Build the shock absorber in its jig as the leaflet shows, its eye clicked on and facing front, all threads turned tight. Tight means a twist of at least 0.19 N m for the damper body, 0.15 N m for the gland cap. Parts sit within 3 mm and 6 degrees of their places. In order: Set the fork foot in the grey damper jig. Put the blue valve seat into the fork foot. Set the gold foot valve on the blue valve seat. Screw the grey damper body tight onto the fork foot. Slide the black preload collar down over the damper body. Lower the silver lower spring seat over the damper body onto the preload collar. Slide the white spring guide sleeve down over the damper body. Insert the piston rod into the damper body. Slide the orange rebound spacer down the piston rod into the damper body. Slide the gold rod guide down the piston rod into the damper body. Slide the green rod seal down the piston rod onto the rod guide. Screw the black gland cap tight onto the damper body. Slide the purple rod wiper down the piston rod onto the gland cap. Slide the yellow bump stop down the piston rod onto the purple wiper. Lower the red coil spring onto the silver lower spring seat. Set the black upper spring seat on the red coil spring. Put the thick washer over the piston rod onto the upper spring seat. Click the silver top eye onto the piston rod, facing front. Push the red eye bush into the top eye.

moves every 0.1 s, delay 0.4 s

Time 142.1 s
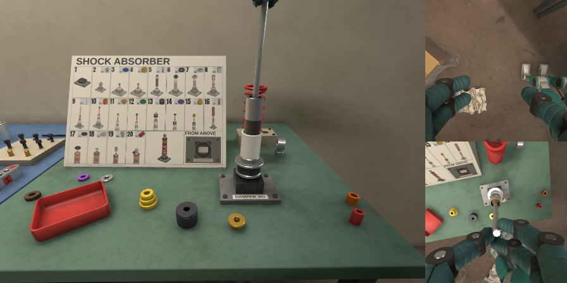C524 R518482334500600500599500486000t500491645i512509646m488500643e590441324 L381492180500600501570500571060t500539645i512462646m488462646e421437116 E454525

R500507500
hold
hold
hold
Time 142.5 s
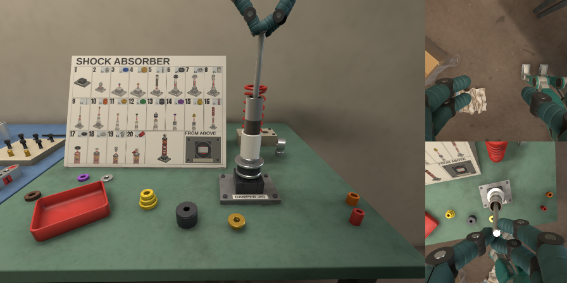C524 R518491334499600500599501487000t500491645i512509646m488500643e592443323 L381492180500600501570500571060t500539645i512462646m488462646e421437116 E454525

R500499500t500505498i500493497m500499500
R500498500t500501500i500499500m500499500
R500496500t500498500i500501500m500502500
R500496500t500497500i500502500m500503500
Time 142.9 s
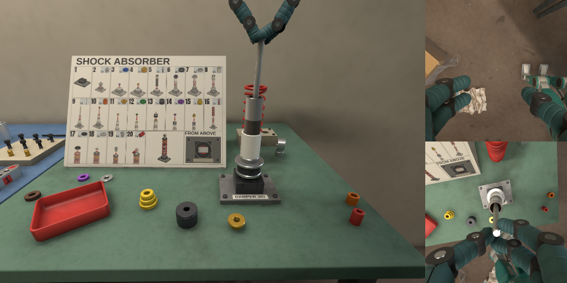C524 R518493334499600500599501487000t500491645i512509646m488500643e592443323 L381492180500600501570500571060t500539645i512462646m488462646e421437116 E454525

R500494500t500496499i500503499m500505500
R501490500t500492499i500508499m500511501
R504478499t500485500i500515500m500521502
R511468498m500520502
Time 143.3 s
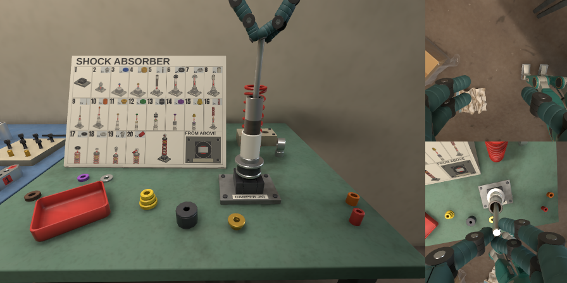C524 R518492334499600500599501487000t500489646i512511647m488501643e592443323 L381492180500600501570500571060t500539645i512462646m488462646e421437116 E454525

R527471496m500515502
R541482494
R544503494500500499500
R540524494e536508471
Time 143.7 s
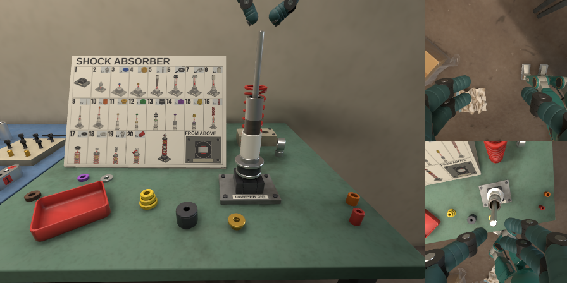C524 R520485333499600500599501487023t500478645i512521647m488515645e592442323 L381492180500600501570500571060t500539645i512462646m488462646e421437116 E454525

R534537495e532511472
R529543496m500501500
R527545496
R525547496
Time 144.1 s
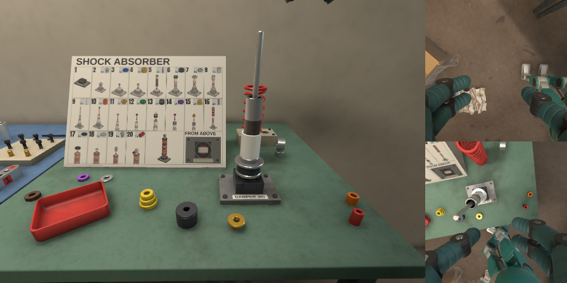C524 R534480331499600500599501487037t500473645i512527647m488526646e604441314 L381492180500600501570500571060t500539645i512462646m488462646e421438116 E454525

R523547497
R522547497e511502483
R522547496e508502486
R522547496e505499489
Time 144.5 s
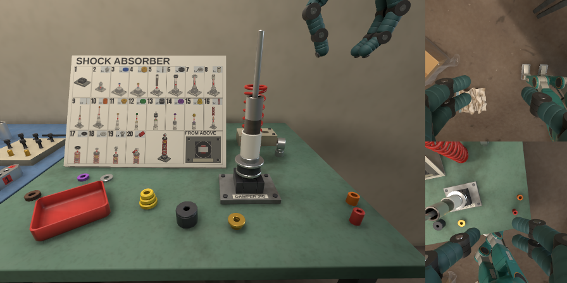C524 R547498329500600500599500486037t500472645i512527647m488526646e616445302 L381492180500600501570500571060t500539645i512462646m488462646e421437116 E454525

R522548496e502498493
R521546497e500498498
R517544497e497499505
R513539498e494500511
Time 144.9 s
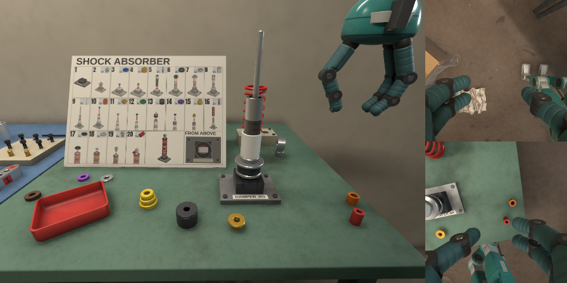C524 R558521328500600500599500486037t500472645i512527647m488527646e621445294 L381492180500600501570500571060t500539645i512462646m488462646e421437116 E454525

R507529499500499499500e493501513
R502517500
R501508500
hold
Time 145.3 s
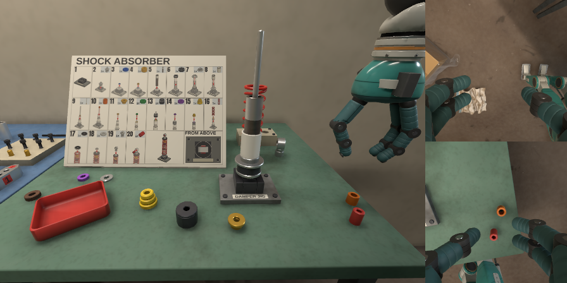C524 R566541327500600500599500486037t500472645i512527647m488527646e621444293 L381492180500600501570500571060t500539645i512462646m488462646e421437116 E454525

hold
R500500500
Rt500504500i500496500m500496500
R500503500t500502500i500497500m500498500
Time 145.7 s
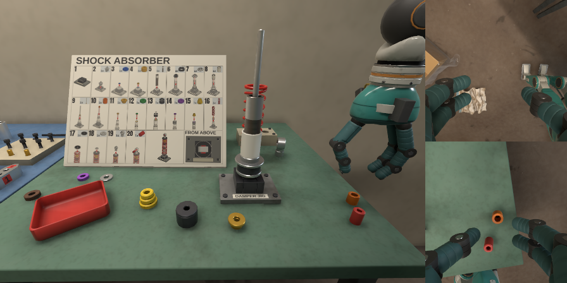C524 R568548327501600500599499487037t500472645i512527647m488527646e619444298 L381492180500600501570500571060t500539645i512462646m488462646e421437116 E454525

R500508500t500507498i500494498m500495499
R500515499t500501500i500499500m500499500
R500521499t500505499i500496499m500496499
R500523499t500499501i500500501m500499501
R500522500500500501500t500503500i500497500m500497500
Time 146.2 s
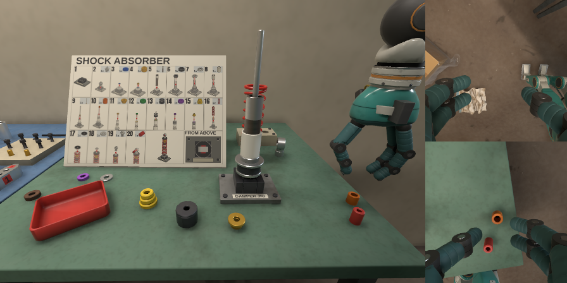C524 R568548327501600500599499487033t500475645i512524647m488525646e619444298 L381492180500600501570500571060t500539645i512462646m488462646e421437116 E454525

R500517500t500498501i500501501m500501501
R500511499i500501500
hold
hold
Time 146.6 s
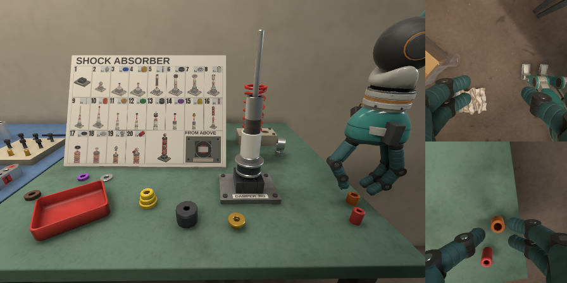C524 R568558326501600500599499486027t500478645i512521646m488522646e615446304 L381492180500600501570500571060t500539645i512462646m488462646e421437116 E454525

R500500500
hold
Rt500504500i500496500m500495500
Rt500505500i500495500
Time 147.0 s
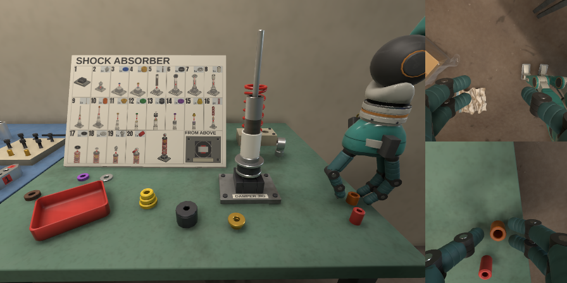C524 R567562326500600500599500486028t500477646i512522646m488522647e612447308 L381492180500600501570500571060t500539645i512462646m488462646e421437116 E454525

Rt500505500m500494500
Rt500505500i500495500m500494500
Rt500505500i500495500m500494500
Rt500505500i500495500m500494500
Rt500505500i500495500m500494500
Rt500501500i500499500m500498500
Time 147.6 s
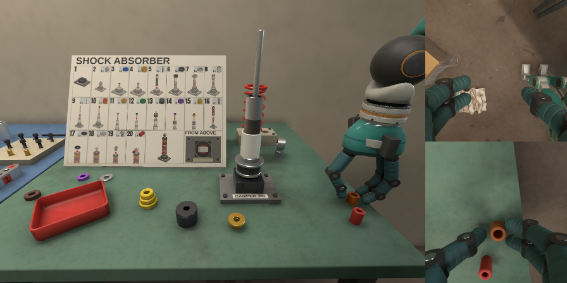C524 R567562326500600500599500486020t500481646i512518646m488518647e612447308 L381492180500600501570500571060t500539645i512462646m488462646e421437116 E454525

Rt500506498i500497499m500495498
Rt500511495i500493497m500492496
Rt500514493i500490496m500489495
Rt500513494
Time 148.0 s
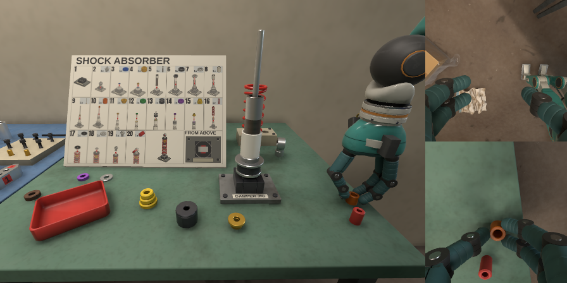C524 R567562326500600500599500486012t500485646i512514647m488513648e612447308 L381492180500600501570500571060t500539645i512462646m488462646e421437116 E454525

Rt500513494i500490496m500488495
Rt500512495
hold
R500499500
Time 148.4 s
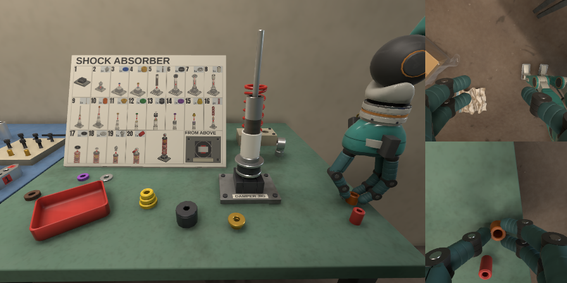C524 R567562326500600500599500486010t500486645i512513646m488513647e612447308 L381492180500600501570500571060t500539645i512462646m488462646e421437116 E454525

R500494500
R498486500
R493473501501498500500
R488462502500496500500
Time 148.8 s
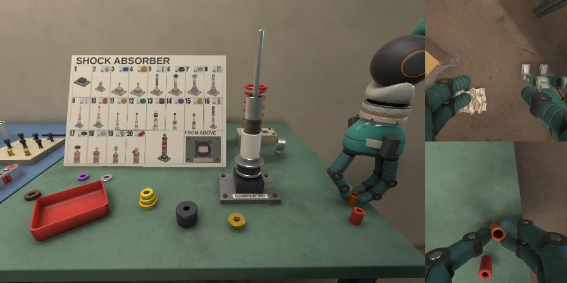C524 R567562326500600500599500486009t500487645i512513646m488513647e612447308 L381492180500600501570500571060t500539645i512462646m488462646e421437116 E454525

R482455503500493500500
R477453503500492500500
R474452503500491500500
R474452504500491500500
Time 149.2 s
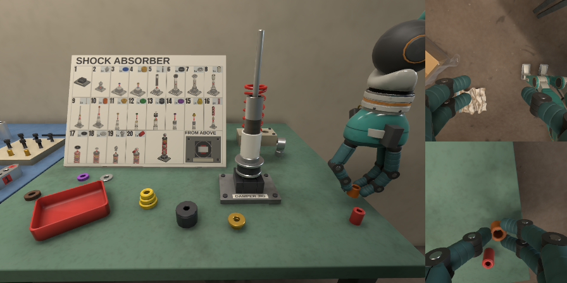C524 R566555326500600500599500488009t500487645i512513646m488513647e615445304 L381492180500600501570500571060t500539645i512462646m488462646e421437116 E454525

R474452504500491500500
R474452503499491500500
R474452503499491500500e491504515
R474452504500491500500
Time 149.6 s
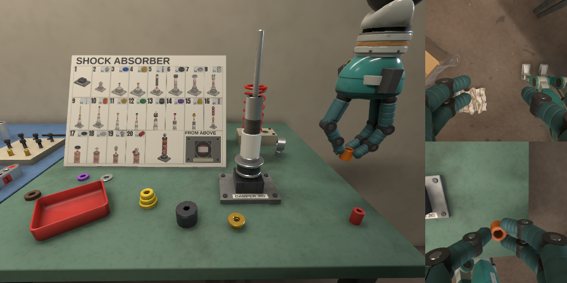C524 R557535328500600501600500499009t500487645i512513646m488512647e618444299 L381492180500600501570500571060t500539645i512462646m488462646e421437116 E454525

R474452504500491500500
R473453504500492499500
R468456504500492499500
R463461504500491500500
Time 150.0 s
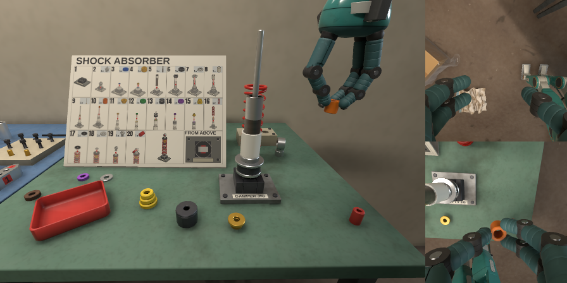C524 R546514329500600500599500513009t500487645i512513646m488512647e615444303 L381492180500600501570500571060t500539645i512462646m488462646e421437116 E454525

R462467504500492500500
R466472504500493500500
R477486503500495500500
R487500502500497500500
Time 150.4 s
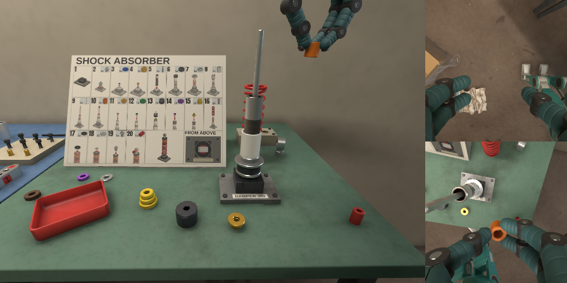C524 R534493330500600501596499526009t500487645i512513646m488512647e606443313 L381492180500600501570500571060t500539645i512462646m488462646e421437116 E454525

hold
hold
hold
hold
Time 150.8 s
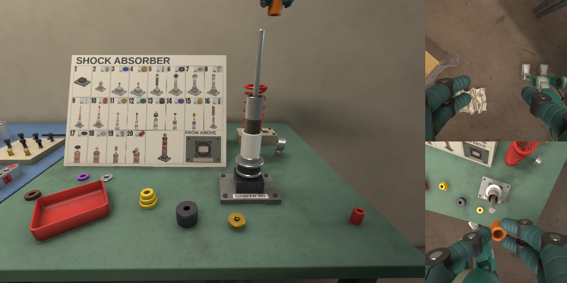C524 R520482331500600501593499537009t500487645i512513646m488512647e592440322 L381492180500600501570500571060t500539645i512462646m488462646e421437116 E454525

R498502503
R497503506500500499500
R496505507500500498500
R497506507500500497500
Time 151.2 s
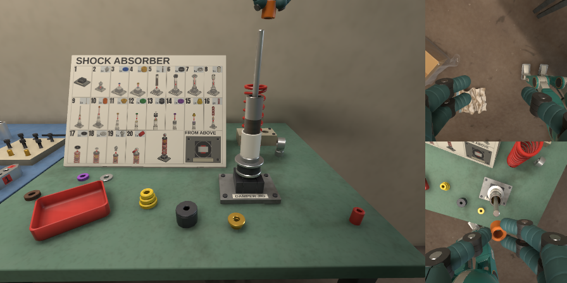C524 R519482332500600501593499538009t500487645i512513646m488512647e591440323 L381492180500600501570500571060t500539645i512462646m488462646e421437116 E454525

R498506504
R499506502
R500506500
R500505500
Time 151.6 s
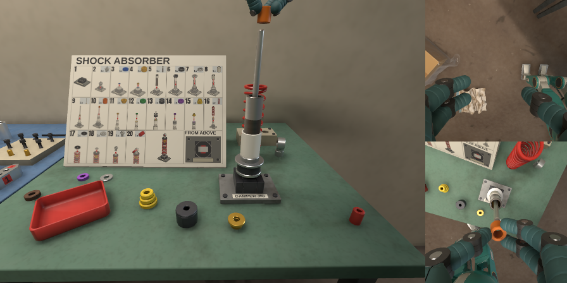C524 R518484334502600501593498538009t500487645i512513646m488512647e589440324 L381492180500600501570500571060t500539645i512462646m488462646e421437116 E454525

R500503500
hold
hold
hold
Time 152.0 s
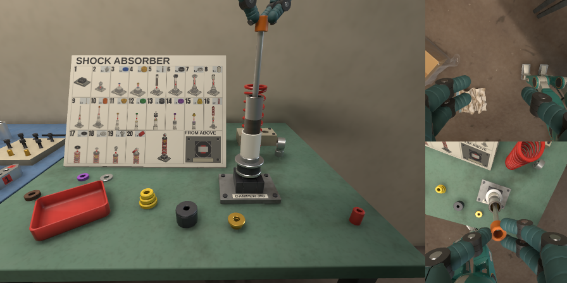C524 R518487335504600501593496538009t500487645i512513646m488512647e588441325 L381492180500600501570500571060t500539645i512462646m488462646e421437116 E454525

R500503500t500510496i500491497m500490496
R500508500t500508497i500493497m500491496
R501514500t500507498i500493498m500492497e502499498
R501519500i500494498
R500523500t500507497i500495498m500493497
R500526500t500507498m500494498
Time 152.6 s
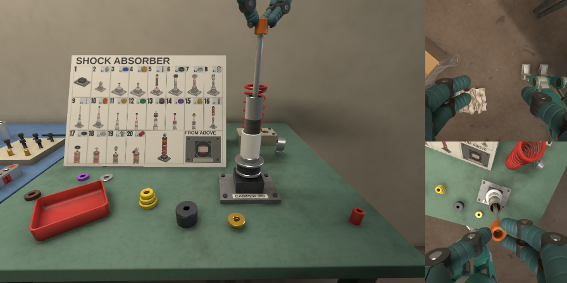C524 R517488335503600501593497538009t500487645i512513646m488513647e588441325 L381492180500600501570500571060t500539645i512462646m488462646e421437116 E454525

R500526500
R501525500t500506498i500496499
R501523500
R500520500
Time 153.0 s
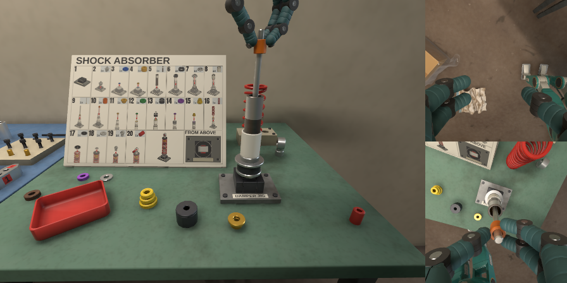C524 R518494335504600501593496538010t500486646i512513646m488512647e589442325 L381492180500600501570500571060t500539645i512462646m488462646e421437116 E454525

R500514500500499500500
R500510500
R500507500
R500506500
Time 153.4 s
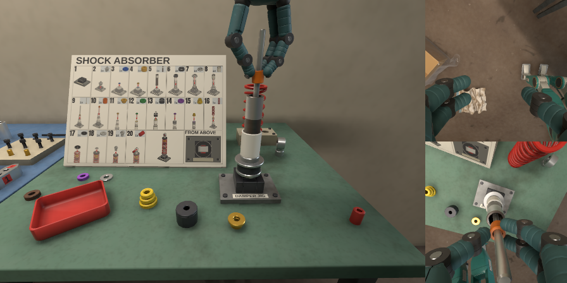C524 R518506335504600501593496537010t500485646i512513646m488512647e589444325 L381492180500600501570500571060t500539645i512462646m488462646e421437116 E454525

hold
hold
hold
R500499500t500503499i500498499m500497499
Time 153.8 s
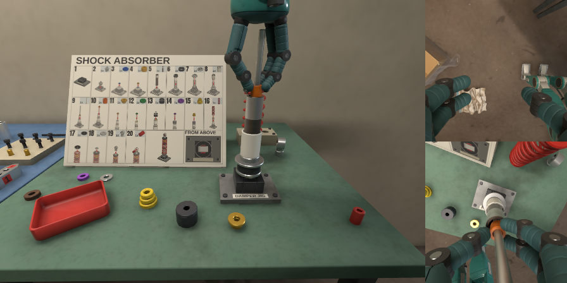C524 R518511335504600501592496538010t500485646i512513647m488512647e589445326 L381492180500600501570500571060t500539645i512462646m488462646e421437116 E454525

R500498500t500501500i500499500m500499500
R500497500t500498500i500502500m500502500
R501496500t500497500i500503500m500503500
R501494500t500496500i500504500m500504500
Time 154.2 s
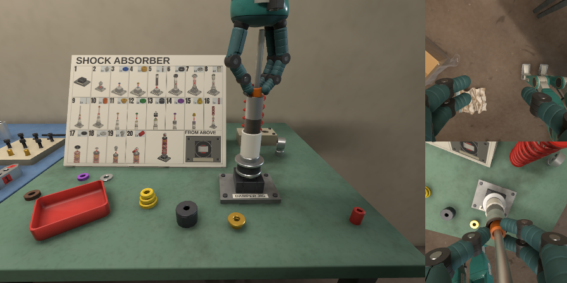C524 R518512335504600501592496538010t500485646i512513647m488512647e589445326 L381492180500600501570500571060t500539645i512462646m488462646e421437116 E454525

R500490500t500493500i500508500m500508500
R499478500t500486499i500515500m500515499
R499464500t500486499i500514500m500515499
R500454500
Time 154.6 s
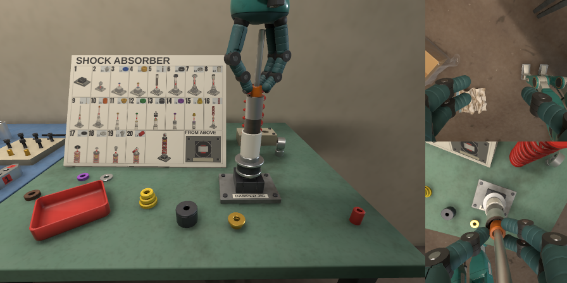C524 R518511335504600501592496538014t500483646i512515647m488514647e589445326 L381492180500600501570500571060t500539645i512462646m488462646e421437116 E454525

R499450499500501500500t500496500i500505500
R496451492t500499500m500502500
R492459483e489488501
R488478471500501500500e488488501
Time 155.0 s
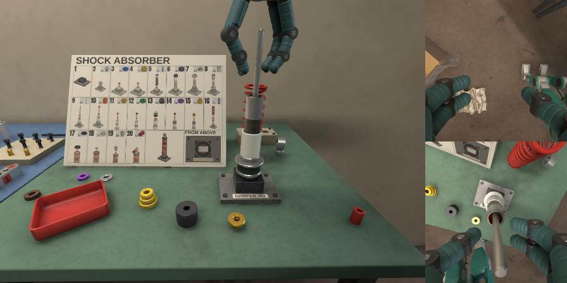C524 R518501335504600501592496538039t500471646i512527647m488527647e589443325 L381492180500600501570500571060t500539645i512462646m488462646e421437116 E454525

R485500464500502501500
R488525470499502501500
R493542482
R497551489499501501500
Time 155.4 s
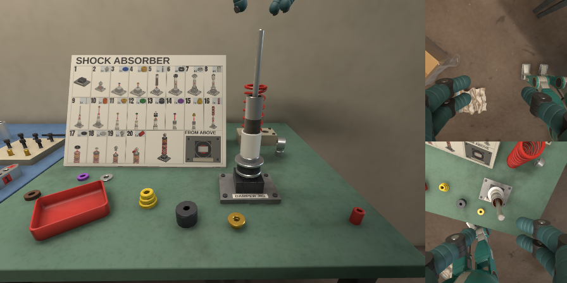C524 R516481331503600501593497538048t500467646i512532647m488532646e587439325 L381492180500600501570500571060t500539645i512462646m488462646e421437116 E454525

R498552492
R497551493500502501500
R497552493500502501500
R498552493500501501500
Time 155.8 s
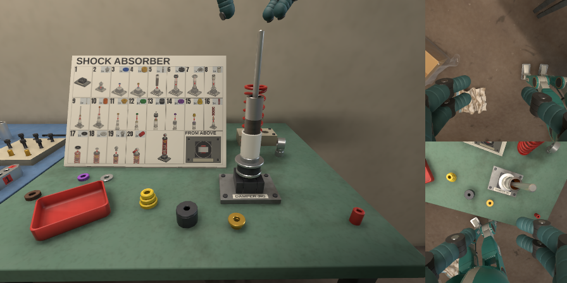C524 R511490319503600500593497535048t500467646i512532647m488532646e584439326 L381492180500600501570500571060t500539645i512462646m488462646e421437116 E454525

R498552493500501502500e490512507
R497551493500502502500e487514508
R498550493
R499548494
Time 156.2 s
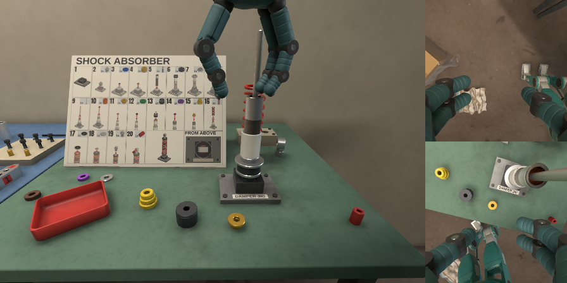C524 R510510316502600500594498533048t500467646i512532647m488532646e582445329 L381492180500600501570500571060t500539645i512462646m488462646e421437116 E454525

R499542496500501501500
R499529498
R500518499
R500508500
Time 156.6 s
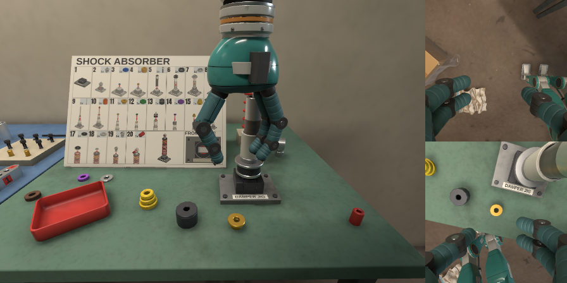C524 R509535313500600500595500531048t500467646i512532647m488532646e576452333 L381492180500600501570500571060t500539645i512462646m488462646e421437116 E454525

hold
hold
R500503500t500505500i500496500m500496500
R500508500t500503499i500497499m500498500
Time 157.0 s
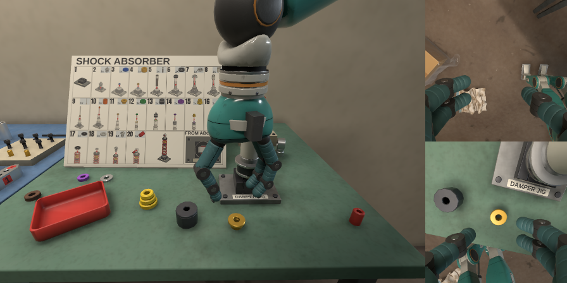C524 R509549312500600500595500530048t500467646i512532647m488532646e572460335 L381492180500600501570500571060t500539645i512462646m488462646e421437116 E454525

R501515500t500506499i500495499m500496500
R501521501t500501500i500499500m500499500
R501523500500500499500t500504500i500497500m500498500e491510503
R501522500t500500501i500500501
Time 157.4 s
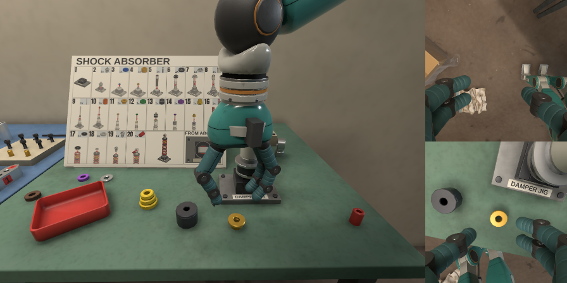C524 R509551312499600500595501530045t500469646i512530647m488530646e572460335 L381492180500600501570500571060t500539645i512462646m488462646e421437116 E454525

R500517500t500503500i500498500m500498500
R501511500t500499500i500501500m500499500
hold
R500501500t500498500
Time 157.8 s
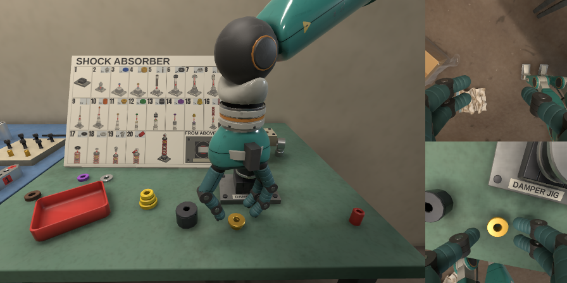C524 R509560312500600500596500530038t500473645i512527646m488528646e569464336 L381492180500600501570500571060t500539645i512462646m488462646e421437116 E454525

hold
R500500500
Rt500504500i500496500m500496500
Rt500505500i500495500
